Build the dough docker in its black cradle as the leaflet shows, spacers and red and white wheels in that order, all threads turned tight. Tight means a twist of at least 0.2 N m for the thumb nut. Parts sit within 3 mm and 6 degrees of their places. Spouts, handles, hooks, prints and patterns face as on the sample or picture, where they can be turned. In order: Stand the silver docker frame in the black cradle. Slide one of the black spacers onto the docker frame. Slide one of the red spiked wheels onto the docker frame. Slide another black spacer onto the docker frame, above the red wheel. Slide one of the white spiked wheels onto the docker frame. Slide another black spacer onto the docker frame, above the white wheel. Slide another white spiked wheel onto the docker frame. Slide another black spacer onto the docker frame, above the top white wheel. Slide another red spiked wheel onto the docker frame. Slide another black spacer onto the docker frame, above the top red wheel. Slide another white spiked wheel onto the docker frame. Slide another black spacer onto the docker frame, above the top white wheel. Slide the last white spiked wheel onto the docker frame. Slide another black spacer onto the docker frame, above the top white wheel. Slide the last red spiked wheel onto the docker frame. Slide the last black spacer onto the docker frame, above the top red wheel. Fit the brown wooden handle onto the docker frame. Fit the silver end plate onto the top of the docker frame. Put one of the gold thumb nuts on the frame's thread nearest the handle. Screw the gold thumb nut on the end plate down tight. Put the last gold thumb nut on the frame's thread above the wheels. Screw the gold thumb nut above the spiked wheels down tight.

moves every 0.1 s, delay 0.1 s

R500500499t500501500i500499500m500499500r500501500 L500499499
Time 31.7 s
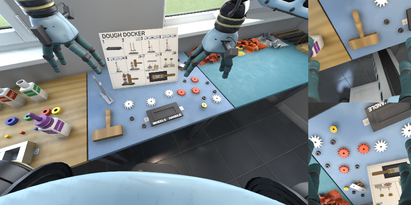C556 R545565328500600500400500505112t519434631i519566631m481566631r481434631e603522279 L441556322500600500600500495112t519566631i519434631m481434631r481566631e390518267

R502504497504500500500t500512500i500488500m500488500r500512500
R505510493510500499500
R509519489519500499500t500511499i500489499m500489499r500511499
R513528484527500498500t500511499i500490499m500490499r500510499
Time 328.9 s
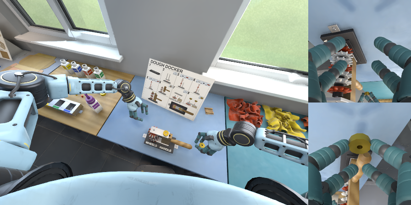C556 R556643289463593502494500400022t519481631i519519631m481510628r481491628e628559242 L481648326536590477554500584035t519526631i519474631m481474631r481525631e408561299

R434454527500488500500i500486495m500496498e483501571
R426461521500488500500e473498580
R420468514500489500500r500502500
R416476510501490501500
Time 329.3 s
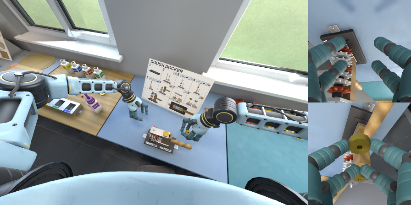C556 R532629297464593497508500400021t519481630i519519631m481508627r481493627e619559268 L481648326536590477554500584035t519526631i519474631m481474631r481525631e408560298

R413485506501491501500
R414493503501492501500
R426499500500494501500
R443502498500496501500e450506532
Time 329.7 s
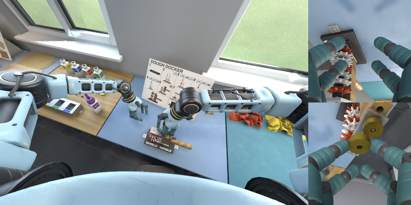C556 R503625298464593493518500402021t519481630i519519631m481508627r481494627e597561291 L481648326536590477554500584035t519526631i519474631m481474631r481525631e408560298

R466502498
hold
hold
Rt500505499i500491497m500503501r500497501
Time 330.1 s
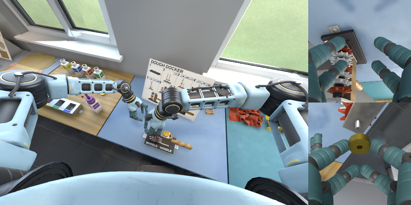C556 R495626298464593492520500402021t519481630i519519631m481508627r481494627e590562295 L481648326536590477554500584035t519526631i519474631m481474631r481525631e408561298

Rt500503500i500494498m500506502r500494502
R500500499
hold
hold
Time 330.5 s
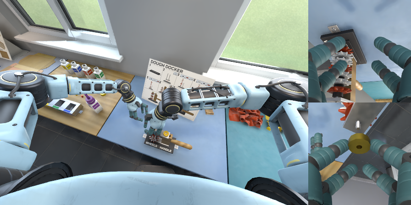C556 R495626298464593493520500402023t519480631i519519631m481513629r481488629e590562295 L481648326536590477554500584035t519526631i519474631m481474631r481525631e408561298

R501500499
hold
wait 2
R504502500500499500500
R508504501
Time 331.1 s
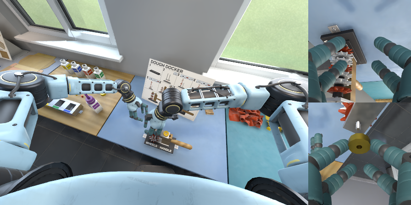C556 R495627298464593493520500402023t519480631i519519631m481513629r481488629e590562295 L481648326536590477554500584035t519526631i519474631m481474631r481525631e408561298

R508506501
R505507500
R502507500
R500507499
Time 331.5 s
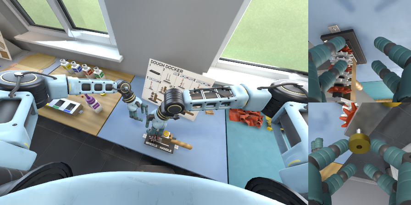C556 R497629299464593492521500402023t519480631i519519631m481513629r481488629e591563294 L481648326536590477554500584035t519526631i519474631m481474631r481525631e408561298

R500507499
R500507499
hold
hold
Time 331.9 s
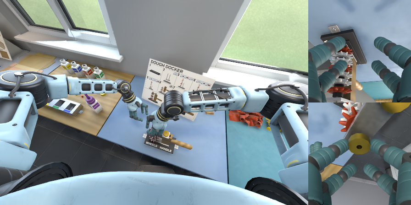C556 R497631299464593492521500402023t519480631i519519631m481513629r481488629e591564294 L481648326536590477554500584035t519526631i519474631m481474631r481525631e408561298

Ri500494498
Rt500505499i500493498m500499500r500501500
Rt500506498i500491497m500497499r500503499
Rt500505498i500493498m500498499
Rt500501500i500498500m500500499r500500499
Rt500498500i500501500m500503500r500497500
Rt500496500i500503500m500505501r500494501
Rt500495500i500505500m500507501r500493501
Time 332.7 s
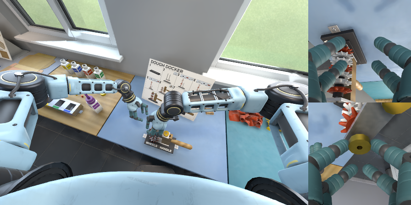C556 R497632299464593492521500402025t518479631i519521631m481513628r481488629e591564294 L481648326536590477554500584035t519526631i519474631m481474631r481525631e408561298

Rt500494500i500507500m500509502r500489502
Rt500497500i500504500m500509502r500490502
hold
Rm500504501r500495501
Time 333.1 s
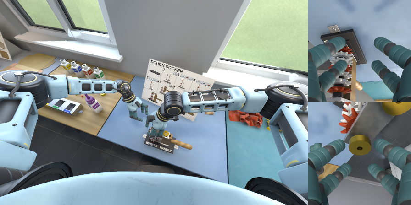C556 R497632299464593492521500402036t518474631i519526631m481522630r481478631e591564294 L481648326536590477554500584035t519526631i519474631m481474631r481525631e408561298

Rm500503501
hold
Rm500501500
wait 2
R500496499
R502492498t500498500i500501500m500502500r500498500 L501498498500499501500r500501500
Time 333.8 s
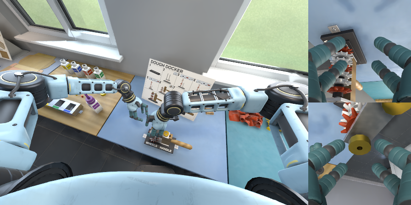C556 R497631299464593492521500402036t518474631i519526631m481525631r481475631e591564294 L481648326536590477554500584035t519526631i519474631m481474631r481525631e408561298

R511487498496503500500 L504492492500491501500
R524486497490506500500m500502500 L509483484501482501500
R542492495481512502500i500501500 L515470474501468501500
R557500493475517505500 L521461465501458502500
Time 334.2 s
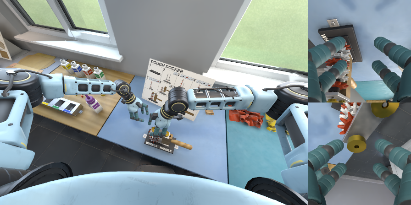C556 R504627298463592485514490402039t518472631i519527631m481527631r481473631e598563290 L484643322538591485537499593035t519526631i519474631m481474631r481526631e405556296

R567513492471523509500 L525458460500451502500
R571524491470528513500 L528460458499449502500
R570537490471531517500 L532468460498447502500
R566544490475532519500 L535476465498447502500
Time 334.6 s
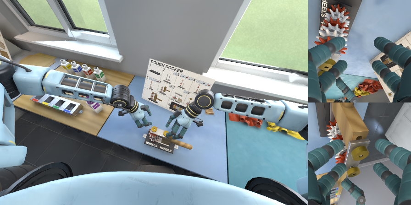C556 R527634296443576469488455411039t518472631i519528631m481528631r481473631e617568270 L493630309537593509478499598035t519526631i519474631m481474631r481526631e405544297

R555543491482528518500 L533486474499454501500e543503523
R543535493488522515500 L527492482499464500500
R525522495494513509500 L516497489500478500500
L507499494
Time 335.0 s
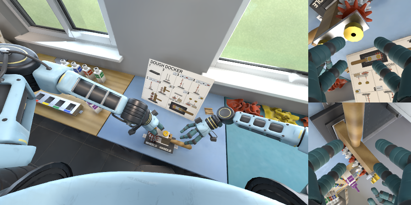C556 R542647294422558476476437427039t518472631i519528631m481528631r481473631e622571256 L502626302527593523437499578035t519526631i519474631m481474631r481526631e417546304

R501502499
L498500499499499499500
R499499499500500500500
hold
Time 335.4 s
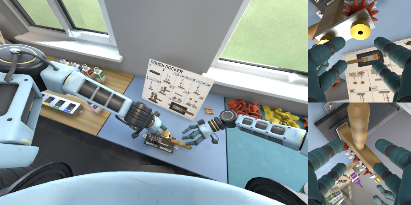C556 R543648294421557477475436427039t518472631i519528631m481528631r481473631e623572255 L503626302527593524435500576035t519526631i519474631m481474631r481526631e419547304

hold
hold
hold
R497499499
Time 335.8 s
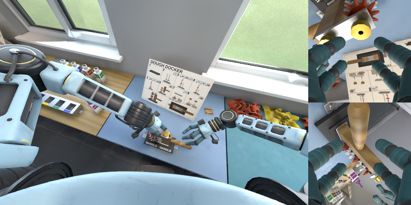C556 R543647293421557477475436427039t518472631i519528631m481528631r481473631e622572255 L503626302527593523435500576035t519526631i519474631m481474631r481526631e419547304

L498500499
hold
hold
R499499499 L499500499
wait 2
R496502497 L499503499
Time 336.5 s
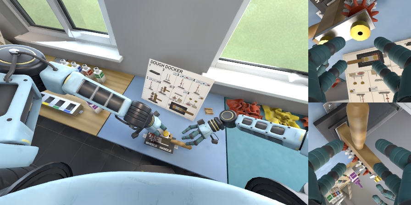C556 R543647293421557477475436427039t518472631i519528631m481528631r481473631e622572255 L503627302527593523435500576035t519526631i519474631m481474631r481526631e418547304

R493506496 L499506499
R490510493 L498510499
R488512492 L498512499e498514500
R489512492e497504507 L498511500e498516500
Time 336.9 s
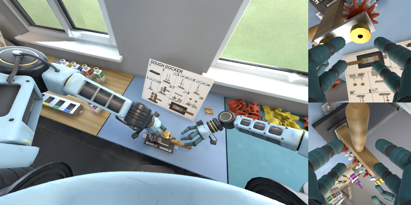C556 R541650292421557477475436427039t518472631i519528631m481528631r481473631e621573256 L503629302527593523435500576035t519526631i519474631m481474631r481526631e418549304

R490510494e497504507 L499508499t500495500i500504500m500506500r500494500e497515499
R493507495 L499504499
R495505496t500505500i500494500m500495500r500505500 L499502499t500495500i500504500m500506500r500494500
R497502497 Lt500495500i500504500m500505500r500494500
